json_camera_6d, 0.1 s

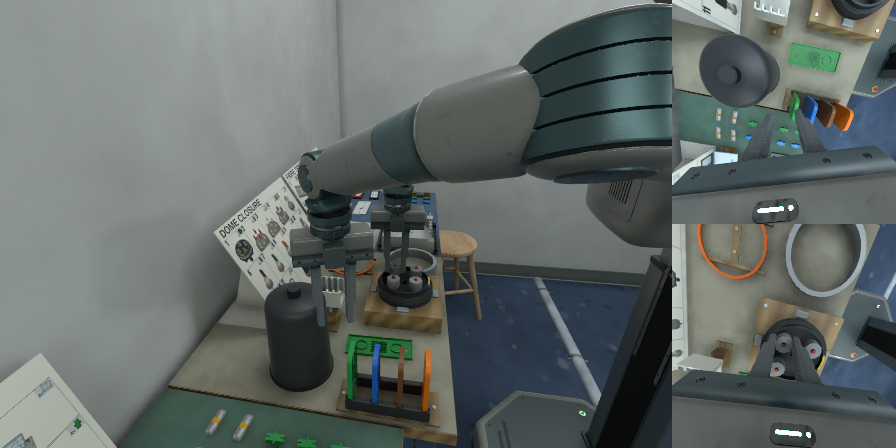R 156 112 936, 4 91 42, 99 1 -12, 29. L -1 161 629, 4 91 41, 99 -10 11, 40. Base. Camera 601, -4 -91 -41
{"right": {"position": [0.156, 0.112, 0.936], "rotation": [0.115, -0.419, 0.901, 0.993, 0.011, -0.121], "gripper": 0.029}, "left": {"position": [-0.001, 0.161, 0.629], "rotation": [-0.137, -0.402, 0.905, 0.990, -0.097, 0.107], "gripper": 0.040}, "base": [0.000, 0.000, 0.000]}

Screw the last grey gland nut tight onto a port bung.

{"right": {"position": [0.157, 0.112, 0.935], "rotation": [0.106, -0.420, 0.901, 0.993, 0.006, -0.114], "gripper": 0.039}, "left": {"position": [-0.001, 0.161, 0.629], "rotation": [-0.137, -0.402, 0.905, 0.990, -0.097, 0.107], "gripper": 0.040}, "base": [0.000, 0.000, 0.000]}
